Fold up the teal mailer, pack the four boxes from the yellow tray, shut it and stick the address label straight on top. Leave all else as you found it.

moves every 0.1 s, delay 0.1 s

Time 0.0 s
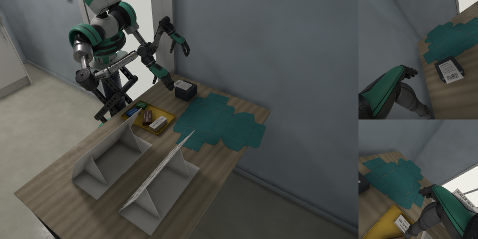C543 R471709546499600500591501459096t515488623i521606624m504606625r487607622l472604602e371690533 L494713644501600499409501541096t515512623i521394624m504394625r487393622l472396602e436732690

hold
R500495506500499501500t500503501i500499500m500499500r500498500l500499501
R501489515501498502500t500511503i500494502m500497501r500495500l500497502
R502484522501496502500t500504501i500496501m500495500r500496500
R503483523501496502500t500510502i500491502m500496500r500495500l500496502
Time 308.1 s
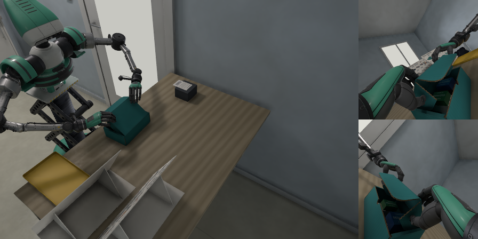C543 R397742507567567531562426525038t516520624i521574625m504573625r488574622l473576609e271707472 L423740548502567426495574567035t515478624i521426626m504429625r488433622l473431609e387705671

R497498494 L500499500506501496500t500499500i500501500r500499500l500499500
R494496488t500498500i500503500m500504500r500503500l500503500 L501499501510503493500t500501500i500499500m500499500
R492494484t500497500i500503500m500503500r500504500l500503500 L501500501507502494500t500501500m500498500r500498500l500498500
R492494485500501501500t500496500i500504500m500503500r500504500l500503500 L501502501501501498500t500499500i500502500m500499500r500499500l500499500
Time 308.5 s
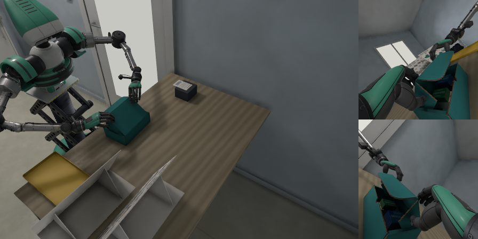C543 R395741503568567531562426525044t515518624i521577625m504577625r488577622l473579609e268705471 L423740548505573432502568573039t515480624i521424626m504428625r488432622l473430609e388699671

R492492489500502504500t500495500i500504500m500504500r500504500l500504500 L500504501496500501500t500499500i500502500m500499500r500499500l500499500
R492491495500504507500 L500505501493499502500t500502500i500499500m500497500r500497500l500497500
R493490500500506509500t500496500i500503500m500503500r500503500l500503500 L499506501492499503500t501509500i500493499m500491500r500488500l500490500
R493490506500507511500 L499505501493499502500t501511500i500493499r500488500l500487500
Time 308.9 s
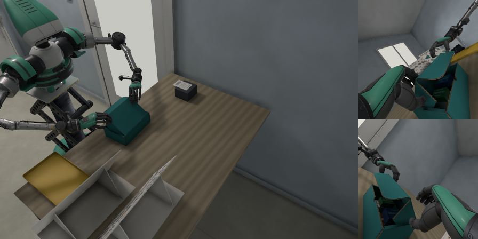C543 R391738500563572528569431521053t515513624i521581625m504581625r488581622l473583609e265699471 L423742549504568427500573568045t514483624i521421626m504424625r488427622l473425609e387705672

R495489509501507511500t500497500i500503500m500503500r500503500l500503500 L500504501494500501500t501506500i500498499m500498500r500494500l500494500
R496489509501507509500 L500503501495500500500t500505500i500496500m500496500r500494500l500494500
R496491508501506508500 L500503500495500499500t500502500m500496500
R496493508501506508500 L500502500495501499500l499496500
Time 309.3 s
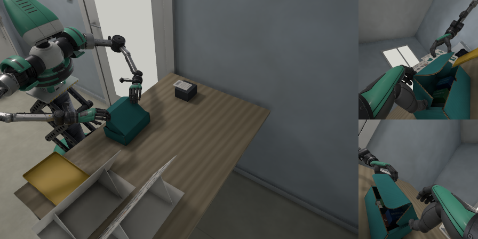C543 R389734504554581523581442512058t515510624i521583625m504584625r488584622l473586609e265687470 L423743549504562421500579562061t515491624i521414625m504417625r488416622l473414609e385710672

R496492508502507510500t500498500i500502500m500502500r500502500l500501501 L501503500495501498500t500502500i501497500m500496500r500496500l500498500
R496490510504509512500e511459505 L501504500494501497500l500498500
R496488511504511514500t500496500i500503500m500503500r500503500l500502500e512460507 L501505500492501497500t500504500i501496500m500495500r500495500
R498490515504512515500e515464508 L501506500492501497500l500498500
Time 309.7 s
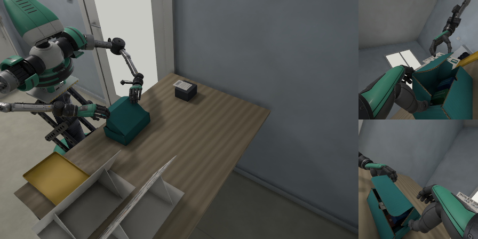C543 R387731507545587521589454500062t515508624i521585625m504586625r488586622l473588610e269672471 L424744549504555416503583555065t515492624i521410625m504413625r488412622l473412609e384715670

R502492517504512515500t500496500i500504500m500504500r500504500l500504499e522469509 L501506500492501497500t500507500i500496500m500495500r500495500l500495498
R508496520504511514500t500497500r500504500e527477508 L501508500492501498500t500509500r500497500
R509498516502508510500 L501508499493501498500t500511499
R506501509501504505500r500501500 Lt499513499
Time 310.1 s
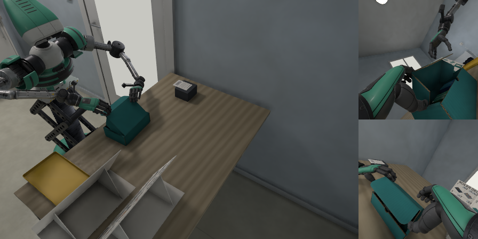C543 R389729515531593520595472483070t515504624i521589625m504590625r488590622l473591609e278662474 L424744549504545411507589545067t516488624i521405625m504408625r488408622l474410609e383719669

L501507497t499516499i500501500
Lt498518499i500502500
Lt497520498i500503500
Lt497521497
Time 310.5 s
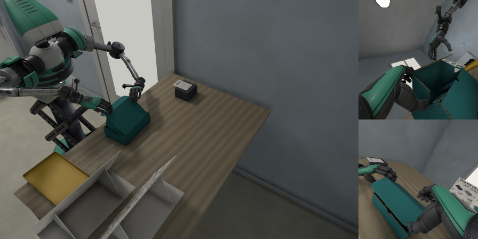C543 R389728515531593520595472483070t515504624i521589625m504590625r488590622l473591609e279662474 L424744549504544411507589545068t516490625i521407625m504408625r488408622l474410609e383720668

Lt497521497i500502500
R503501498 Lt497522497i500502500
Lt497523496
Lt497524496i500502501
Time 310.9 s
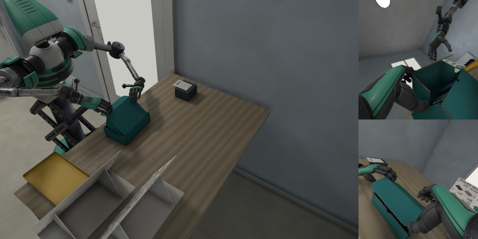C543 R389729515531593520595472483070t515504624i521589625m504590625r488590622l473591609e279662474 L424743549504544410507589545069t516492625i521408625m504408625r488408622l474410609e383720668

R502501499 Lt497525495
hold
Lt499512498i500502500m500501500r500503500l499499500
R508502505500503503500t500497500i500503500m500503500r500503500l499504499e512499502 Lt500499500i500505500m500503500r500506500l499502500
R514503514501506506500t500499500i500501500m500501500r500501500l499502499e525497505 Lt500490500i500509500m500505500
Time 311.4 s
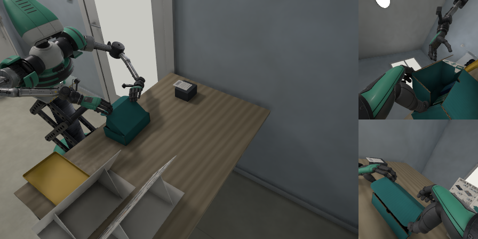C543 R391729516529594519595475480073t515503624i521591625m504591625r488592622l473593608e281662475 L424744549505545411507589545064t516489625i521409625m504410625r488412622l473412609e383720668

R519504520501507508500t500495500i500505500m500505500r500505500l499505498e534496508
R519505521501508509500t500499500i500501500m500500501r500500499l500501500e536498510 Lt500497499i500510500m500505500r500502500l500501500
R518504521501508508500t500494500i500506500m500505500r500505500l500504498e536501511 Li500509500m500506500r500507500l500506500
R517504521501507508500t500499500i500501500m500501500r500501500l501500500e534501512 Li500509500m500506500r500509500l500509500
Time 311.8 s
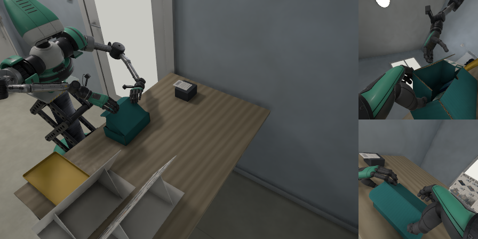C543 R398731524520596518594486470081t515498624i521595625m504594625r488595622l473594607e295661478 L424745548504544410507589544053t516483624i521414625m504417625r488418622l473416609e383720668

R517503521502507508500t500494500i500506500m500506500r500506500l500505498e534500515 Lt500503500i500507500m500503500
R517505521502507508500t500499500i500501500m500501500r500501500l499503499e534497519 Lt500503500
R518505521502507508500t500494500i500505500m500506500r500506500l499506497 Lt500504500i500505500
R518506521501507507500t500499500i500501500m500502500r500501500l500502499 Lt500505500i500504500
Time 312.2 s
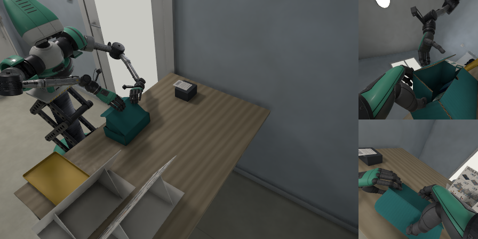C543 R404733532511597519592497461088t515495624i521599625m504598625r488599622l472598606e309660485 L424745548505544410507589544052t515484624i521415625m504419625r488423622l473421609e383720667

R513507515501505505500r500501500 Lm500499500
R506507508i500497500m500498500r500499500l500499501
R501506502500500500500t500503501m500499500r500497500 Lt500505500
R499506501t500511502i500493501m500497500r500495500l500497501 Lt500506500
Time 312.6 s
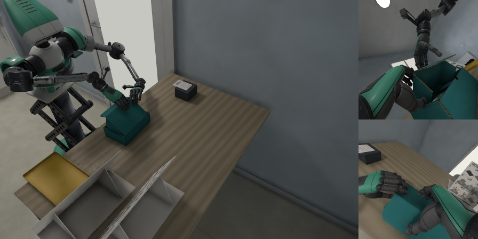C543 R407736536508598520590502457087t515496625i521597625m504599625r488598622l473597606e315661489 L424745548505544410507589544053t515485624i521415625m504418625r488423622l473421609e383720667

R500506500499499498500t500504500i500496500m500497500r500497500l500498501
R500505500498499497500i500496500m500495500r500496500
R500504499497499495500t500498499i500498500m500495500r500496500l500497501
R500504500496499493500t500502499i500497500m500495500r500495500
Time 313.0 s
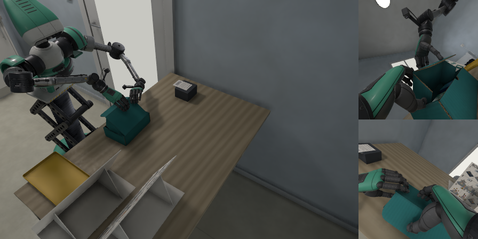C543 R407738536513598517591495459077t516500625i521592626m504593625r488593622l473594607e315662489 L424745548505544410507589544053t515485624i521415626m504418625r488423622l473421609e383720667

R501504499495499492500t500503500i500496500m500495500r500496500l500498501 Li500503500
R501504499495499492500t499504500i500496500m500495500r500496500l500496502e500502499
R501503499496499492500t499505500i500496500m500495500r500496500l500495502e499502498
R501503500496498491500t499505500i500496500m500495500r500495500l500497501
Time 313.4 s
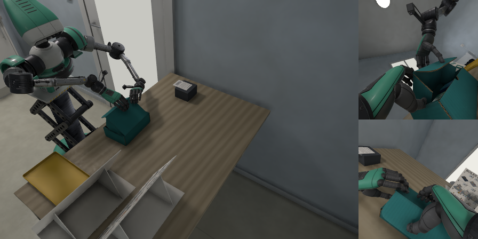C543 R408739536522597511591484461071t516502624i521587625m504587625r488588621l473590609e315662488 L424745548505544410507589544053t515485624i521415626m504418625r488423622l473421609e383720667

R501502499496498491500t499505500i500496500m500496500r500496500l500496500
R501502499496498492500t499506500i500496500m500496500r500496500l500496500
R502502498496498492500i500496500m500496500r500496500l500496500
R502502498496498492500t499507500i500495500m500496500r500495500l499496500e499505497
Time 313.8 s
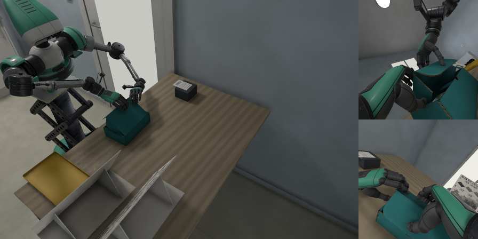C543 R408739536533594506589471465063t516504624i521582625m504582625r488583622l473585609e315665487 L424745548505544410507589544053t515485624i521415626m504418625r488423622l473421609e382720667

R501501499496498491500i500498500m500499500r500494500l500494500
R501501499496497491500t499509501i500498500r500496500l500496500
R502501498496497490500t499510500i500497499m500498499r500497500l500497500
R502501498495497490500i500497500r500497500l500497500
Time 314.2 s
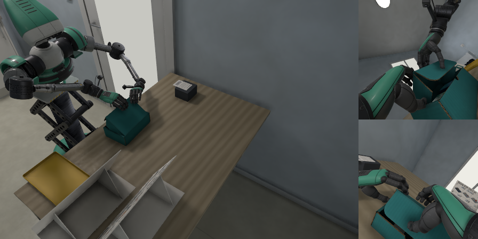C543 R409740535544590503586459470058t516507625i521579625m504580625r488577622l473579609e314669485 L424745548505544410507589544053t515485624i521415625m504418625r488423622l473421609e383720667

R502501498495496489500i500498500m500498500e498509496
R502502497495495488500t499509499i500498500m500498500r500497500l500497500
R503501497495494486500t499508500e495519492
R502502497495494486500t499509500i500497500m500497500r500498500l500498500e493528489
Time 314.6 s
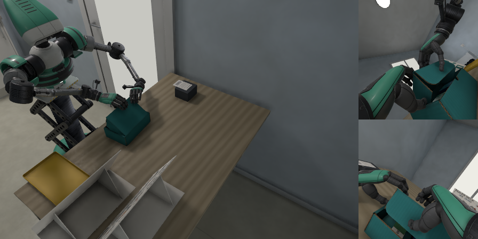C543 R410739535560580500578441480051t516510624i521576625m504577625r488574622l473576609e313674483 L424745548505544410507589544054t515485624i520414625m504418625r488423622l473421609e382720667

R502501497497496490500i500498500m500498500
hold
hold
hold
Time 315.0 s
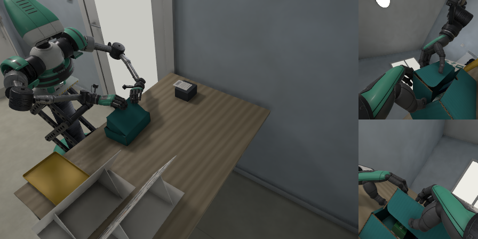C543 R410740534565576500575436484048t516512625i521574625m504576625r488573622l473575609e311679481 L424745548505544410507589544054t515485624i520414625m504418625r488423622l473421609e383721668

R502500499
Rt499509499i500497500m500497500r500496500l500496500
R502500499499500500500
hold
hold
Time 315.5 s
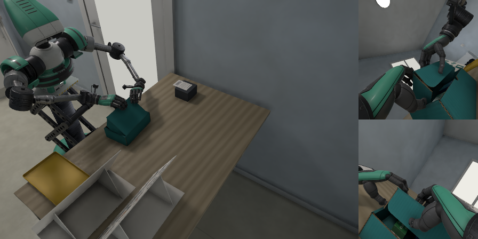C543 R410740534565576500575436484043t516514624i521571625m504573625r488569622l473571609e311679481 L424745548505544410507589544054t515485624i520414625m504418625r488423622l473421609e383721668

hold
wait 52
R500503499500499499500
R497507500
R496510500500499500500t499508499i500497500m500497500r500499500l500499500
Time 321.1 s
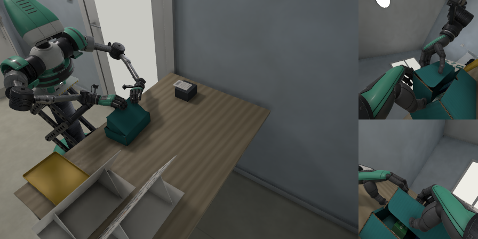C543 R409741534565576500575436485041t516516624i521571625m504573625r488569622l473571609e311680480 L424745548505544410507589544054t515485624i520414625m504418625r488423622l473421609e383721668

R496511501500499501500r500498500l500497500
R496513501500499502500i500494499r500498500
R495513501501500504500i500493499m500498500r500498500 Lt501505501i500499500m500499500r500493500l500494500
R495508499502502509500i500494499r500499500 Lt501513501i500493500m500493500r500488500l500490500
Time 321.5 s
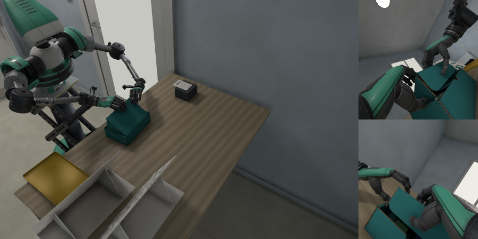C543 R407745536564577502576437485038t516518624i521572625m504571625r488568622l473568609e311682480 L424745549505544410507589544051t514484624i521418626m504418625r488421622l473420609e383721668

R495503496504504515500t499504500i500496500 L500502500t501518500i500491500m500491500r500486500l500489500
R494500494505505519500t500501500i500499500m500499500e498475503 L502495504t501521499
R492500493506505520500t500499500i500501500m500500499r500500499e497473503 L505489510t501516499i500502500m500502500r500502500l500501500
R492500494506505520500t500497500i500502500m500501500r500501500l500501500e498474504 L508483516504498501500t501518498i500501500m501500500r500501500l500499500
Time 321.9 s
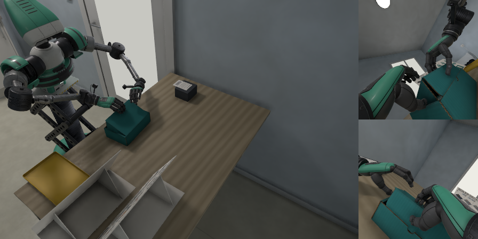C543 R404746534548588503586454478036t516520624i521571626m504572625r488568622l473568609e310674481 L425743549504544410507589544068t515493625i521410626m504410625r488408622l473409608e383719669

R492502496506504518500t500498500i500502500r500501500l500502500e499479505 L510482519507495501500t500503500i500501500m500502500r500501500l500500501e500488511
R494503499504503511500t500501500 L510478521509492500500t500494501i500501500r500501500e495474525
R494512501t500501500i500502500m500502500r500505500l500506500 L507488522512490501500t500481501i500506500m500504500r500504500l500504501
R495518502l500505500 L508489522513489503500t500495500i500504500
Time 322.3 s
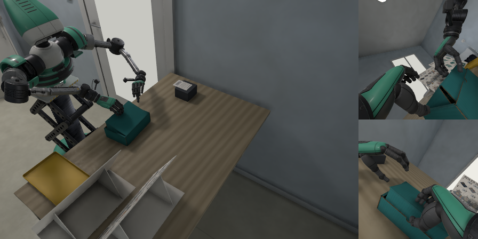C543 R400749533530595508592474471041t516518624i522573626m504575626r488571622l473571609e310670482 L429737559513555418501583556067t515495625i521414626m504413625r488412622l473411609e381710679

R498516501m500500499r500504500 L509488520513489503500t500497500i500504500m500505500r500504500l500504500
R498517501r500501500 L509490520513489504500t500499500i500501500m500501500r500503500l500503500
R498517501e505508501 L509490520513489505500t500488500i500505500m500502500r500505500l500504500
R499511501 L509490519512489505500t500499500i500502500m500502500r500502500l500502500
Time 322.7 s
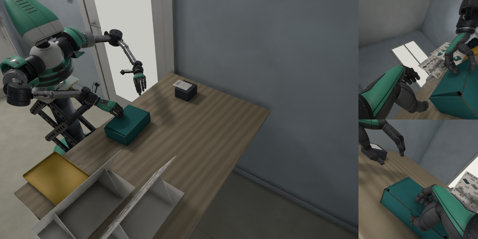C543 R400754534530595508592474471042t516518624i522574626m504576625r488574622l473575609e311674482 L433734566520568430489573568059t515491625i521417626m504416625r488416622l473415609e379699686

L508490518511489505500t500497500i500504500m500505500r500504500l500503500
R499495500e497500498 L507492516510490505500t500498500i500504500m500505500r500504500l500504500
R499485500m499498500e492502494 L507492515508491506500t500497500i500502500m500501500
R500477500t499500500r500501500l500502500 L508493514508492505500t500487498i500507499m500503499
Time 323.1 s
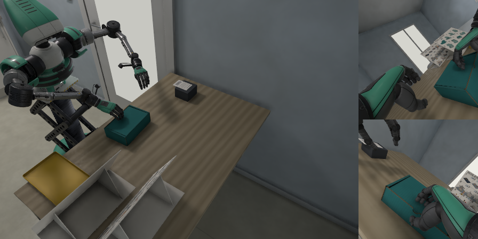C543 R399755534530595508592474471041t516518624i522574626m504575625r488574622l473575609e310674481 L436730574525579444474561575049t515485625i521422626m504421625r488421622l473420609e378684689

R500484500m500500501r500502500l500503500 L506497511506494504500t500500499i500501500m500501500
Ri499501500 Lt500490498i500506499m500504499
Lt500505500i500498500m500501500e500498501
L500500500t500504501
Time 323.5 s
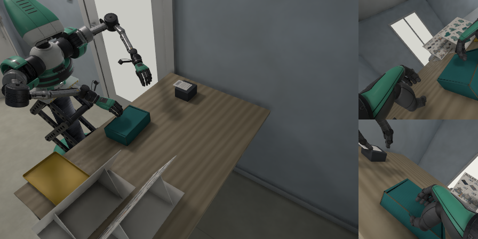C543 R399749534530595508592474471041t516518624i521575625m504575626r488576622l473577609e309673480 L438729577524584451466555576038t515478623i521427625m504424625r488422622l473421609e378677688

Rl499500500 Lm500499501
hold
hold
hold
hold
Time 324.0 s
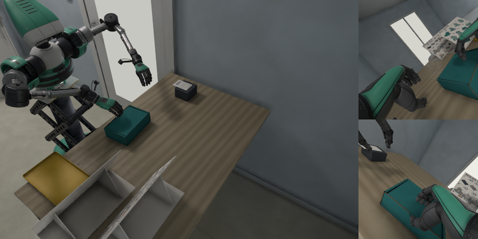C543 R400749534530595508592474471042t516518624i521575625m504575626r488576622l472577609e309673480 L438729577524584451466555576046t515484624i521424625m504423625r488422622l473421609e378677688

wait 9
L499499500
hold
hold
hold
hold
hold
hold
R500497498500499500500 L498498497501501500500t500497500m500501500r500503500l500502500e502499499
R500491494499497501500 L499496498503499501500t501490499i500504500m500503500e502492497
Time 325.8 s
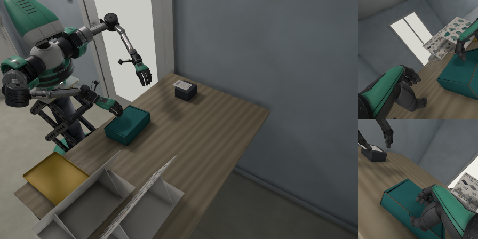C543 R400749534530595508592474471042t516518624i521575625m504575626r488576622l472577609e309673480 L438729577524584451466555577045t515484624i521424625m504423625r488422622l473421609e378677688

R499486491499496502500 L503494504504496503500t500497500i500501500m500501500e499493500
R499486490500496502500 L505493507504494503500t500490498i500505499m500503499e495535511
R499485489500494502500m500501500l500501500e486491494 L508495514505492504500t499503500i501500500m500501500e493540514
R500488480499490504500e480492492 L510500518505491504500e492527511
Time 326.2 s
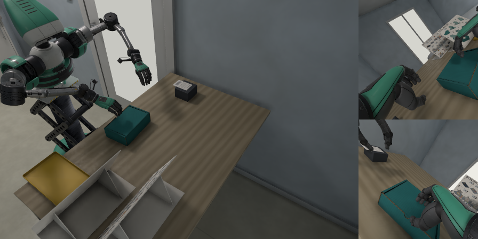C543 R399745529526596510594477477042t516518624i521575625m504575626r488576622l472578609e304670478 L439729580522588457461548578033t515475623i521428625m504426625r488425622l473423609e377684690

R501482470497485505500t499499501r500501500e474491491 Li500498501
R497489463497483506500e475497490 L497502500501496500500e500493499
R498489462497482506500e479498493 Le499504501
R499492463496482506500e484506494 Le499520504
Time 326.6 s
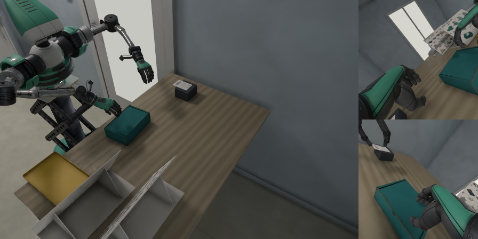C543 R398739516516598511599484500043t515517625i521575625m504576626r488577622l472578609e294667475 L440727582522588459458547578040t515480624i521426626m504426625r488425622l473423609e376678690

R502487464495482505500i500501500e487512493 Le498519504
R501488465495482505500 Le498518504
R498488465495482505500 Le498518504
R497488466495481504500 Le498518504
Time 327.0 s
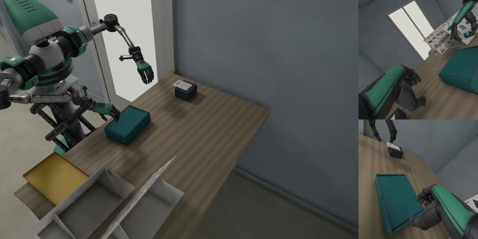C543 R398734501507599507596491525044t515517625i521576625m504576626r488577622l472578609e290672473 L441727582522588459458547578040t515480624i521426626m504426625r488425622l473423609e376678690

R498489466495481504500m500501500r500501500l500501500 Le498518504
R499490466495481504500 Le498518504
R499490469495483503500 Le498518504
R499493480496489502500 Le498518504
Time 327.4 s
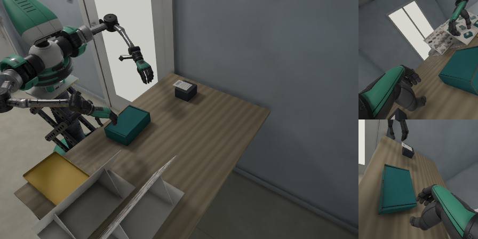C543 R397730487501600502587498549044t515517625i521576625m504577626r488577622l472579609e293675473 L440727582522588459458547578040t515480624i521426626m504426625r488425622l473423609e376678690

Le498518504
Le498518504
R499499500500500500500 Le498518504
Le498518504
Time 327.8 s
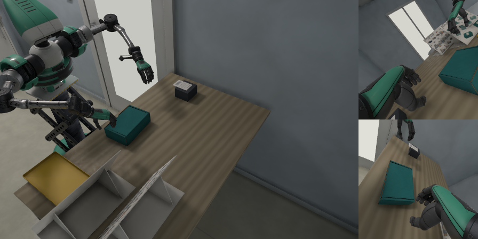C543 R397729485500600500585500553044t515517625i521576625m504577626r488578622l472579609e294675474 L440727582522588459458547578040t515480624i521426626m504426625r488425622l473423609e376678690

R500500500 Le498518504
Le498518504
Le498518504
Le498518504
R499499500 Le498518504
R498499500 Le498518504
Le498518504
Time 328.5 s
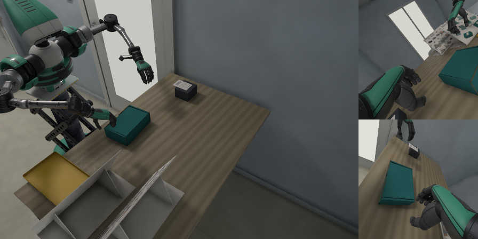C543 R396729485500600500585500553044t515517625i521576625m504577626r488578622l472579609e294675474 L440727582522588459458547578040t515480624i521426626m504426625r488425622l473423609e376678690

Le498518504
Le498518504
Le498518504
Le498518504
Le498518504
Le498518504
L500500500500500500500
hold
L505500505499500500500i500501500m500501500r500501500l500501500
L516500515498498499500
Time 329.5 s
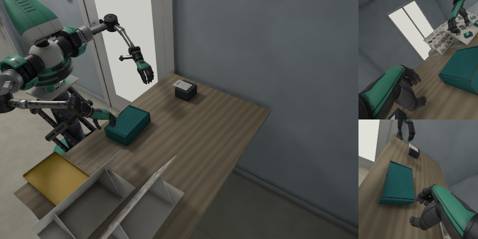C543 R396729485500600500585500553044t515517625i521576625m504577626r488578622l472579609e294675473 L441727582522588458458547578039t515480624i521426626m504426625r488425622l473423609e376679690

L525502524497495498500i500501500l499500500
L531503530496492497500t501497500i500502500r500501500l499501500
L535505535495489497500t501493499i500504499m500502499r500502500l500502500
L538505538495488497500t500499500i500501500m500501500
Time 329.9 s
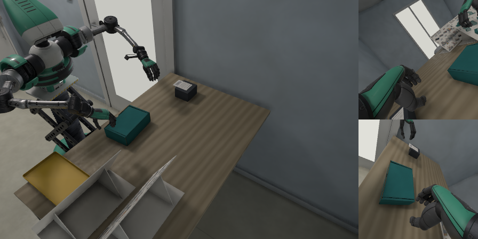C543 R396729486500600500585500553044t515517625i521576625m504577626r488578622l472579609e294675473 L456729595530585456451553569033t515476624i521429625m504428625r488427622l472425609e374684693

L539505539495488496500t500495499i500504499m500503499l500502500
L540504539496487495500t500502501i500500501m500501501
L540505538496487495500t500497500i500502500m500501500r500501500l500502500
L540504537496488495500t500501501i500499501
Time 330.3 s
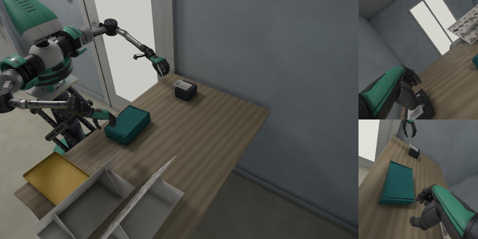C543 R396729486500600500585500553044t515517625i521576625m504577626r488578622l472579609e294675473 L471730608541580456444560557032t515476624i521430626m504429625r488428622l472426609e373690694

L539506537496488495500
L529503529497490496500i500499500
L514502514t500501500
hold
